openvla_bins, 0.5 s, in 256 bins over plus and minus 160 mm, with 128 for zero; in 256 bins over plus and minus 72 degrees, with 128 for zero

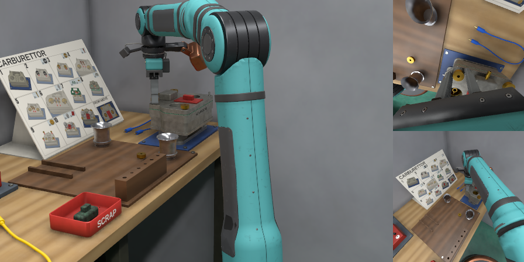R -122 -97 1707, 0 95 30, -9 -30 95, 30. Camera 539, 0 -95 -30

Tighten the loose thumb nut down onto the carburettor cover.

128 128 128 128 30 97 69
